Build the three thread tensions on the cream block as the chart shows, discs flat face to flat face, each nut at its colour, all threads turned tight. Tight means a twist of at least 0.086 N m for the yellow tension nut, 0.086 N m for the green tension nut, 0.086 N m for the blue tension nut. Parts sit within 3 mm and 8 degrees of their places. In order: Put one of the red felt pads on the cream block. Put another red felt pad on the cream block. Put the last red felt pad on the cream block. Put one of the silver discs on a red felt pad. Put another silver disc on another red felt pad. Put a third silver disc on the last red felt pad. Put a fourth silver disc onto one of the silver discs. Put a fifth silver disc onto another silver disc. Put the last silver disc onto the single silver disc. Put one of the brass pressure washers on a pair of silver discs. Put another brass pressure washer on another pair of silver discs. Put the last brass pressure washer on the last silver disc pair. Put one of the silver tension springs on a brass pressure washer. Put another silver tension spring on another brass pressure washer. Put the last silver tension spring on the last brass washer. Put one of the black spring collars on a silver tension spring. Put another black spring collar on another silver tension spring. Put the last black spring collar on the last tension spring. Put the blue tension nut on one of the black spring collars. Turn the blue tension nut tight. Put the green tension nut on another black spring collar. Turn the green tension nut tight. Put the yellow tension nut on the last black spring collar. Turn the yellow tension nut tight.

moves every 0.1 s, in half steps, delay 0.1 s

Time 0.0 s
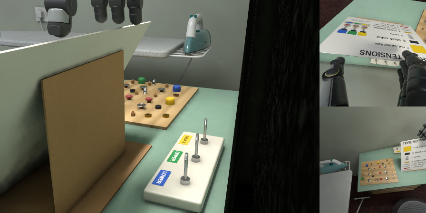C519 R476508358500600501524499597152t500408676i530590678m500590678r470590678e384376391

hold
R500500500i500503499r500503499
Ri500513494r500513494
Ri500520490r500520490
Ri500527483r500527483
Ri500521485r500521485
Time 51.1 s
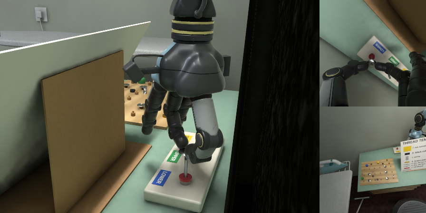C519 R510561360500600500465500594015t500477658i530606671m500515659r470605671e419419360

R500504500
R500506500
R500506500
R500508500
R500510500
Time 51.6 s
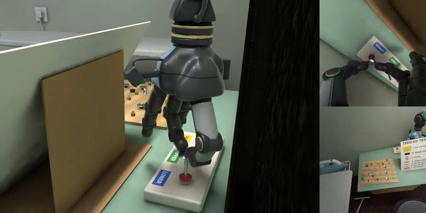C519 R510562360500600500465500594015t500477658i530606671m500515659r470605671e420420360

R500510500
R500510500
R498510499
R500510500
R500510500
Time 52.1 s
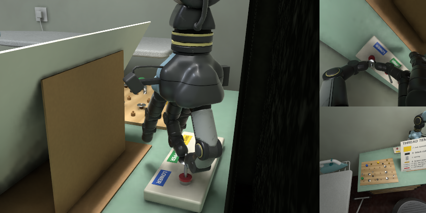C519 R510565360500600500465500594015t500477658i530606671m500515659r470605671e421421360

R500510500
R500510500
R500510500
R500510500
R500510500
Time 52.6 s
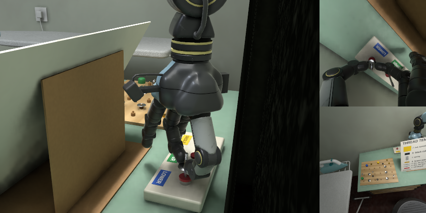C519 R510568360500600500465500594015t500477658i530606671m500515659r470605671e422423359

R500508500
R499510502
R499510502
R500510500
R500506500
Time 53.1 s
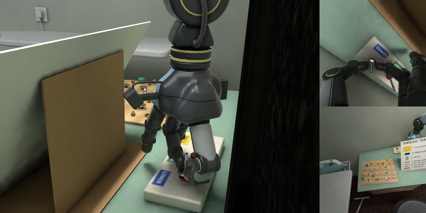C519 R510570360500600500465500594015t500477658i530606671m500515659r470605671e423424359

R500504500
hold
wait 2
Rt500501499m500498499
R500498500t500501500m500499500
Rt500499500m500501500
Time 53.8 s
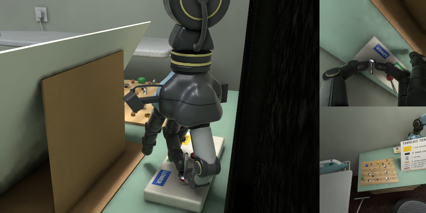C519 R510571360500600500465500594015t500477658i530606671m500515659r470605671e423425359

R500494500
R500482500t500498500m500502500
R499466502t500498500m500502500
R499448502t500495500i500504497m500507500r500505497
R501436507499498502500t500492500i500511492m500510500r500512492
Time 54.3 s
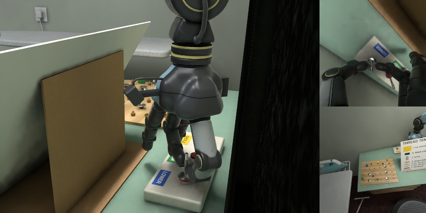C519 R510568360500600500465500594018t500475658i530606671m500517659r470605671e422423360

R506442525t500490501i500514490m500512500r500514490
R511454549500498500500t500494501i500511492r500512491
R518474578500498500500t500498500i500508494r500508493
R523488600500496500500i500505496r500505496
R527500615502494501500i500504497r500502498
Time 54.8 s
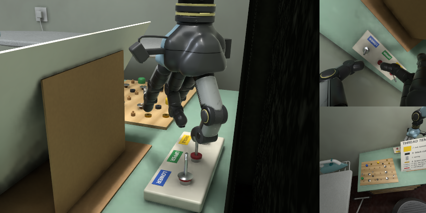C519 R512555370500600500463500593040t500466658i530621660m500530660r470622659e420414366

R529506621500492500500r500505496
R528508624500492500500
R529508627500492500500r500502498e542510552
R524508627500492500500
R518508626500492500500
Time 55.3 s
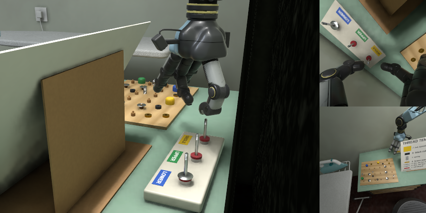C519 R519556402500600500457500590040t500467658i530625657m500530660r470625657e431415380

R510508625500490500500
R502506623500490500500
R494508622503490499500
R486508625503490499500
R475508620500490500500
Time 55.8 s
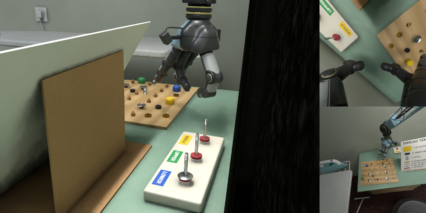C519 R521558435500600500450500586040t500467658i530625657m500530660r470624657e439416397

R467508619500490500500
R457508616500492500500
R449508613500492500500
R441506612502490501500
R436506609502490501500e500490555
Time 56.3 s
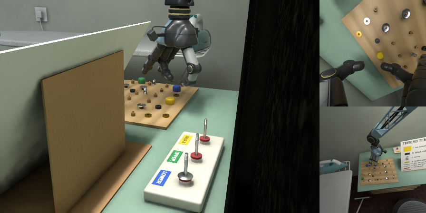C519 R511561466500600499443501582040t500467658i530625657m500530660r470624657e442414414

R435508607501492498500e499490556
R436508605500494500500e498492563
R440510596502494501500
R447514584502496501500
R458520564
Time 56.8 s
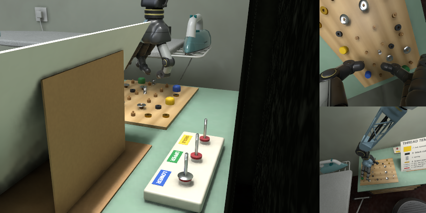C519 R494563494500600500437500578040t500467658i530625657m500530660r470624657e442411431

R469526550500498500500
R480526530
R492522514502498501500
R497514503
hold
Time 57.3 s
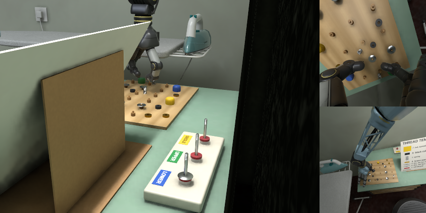C519 R486569505500600500436500577040t500467658i530625657m500530660r470624657e443414440

R500500500
hold
hold
hold
R500510500t500504500m500497501
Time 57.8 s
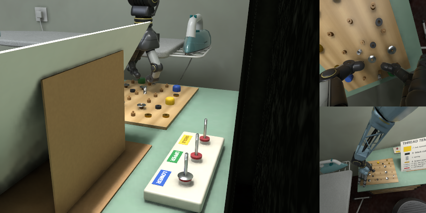C519 R487570505500600500436500577040t500467658i530625657m500530660r470624657e444414440

R500522500t500506500m500496501
R500526500m500495500
R500524500t500504500m500495500
R500516500m500495500
R500510500t500503500m500495500
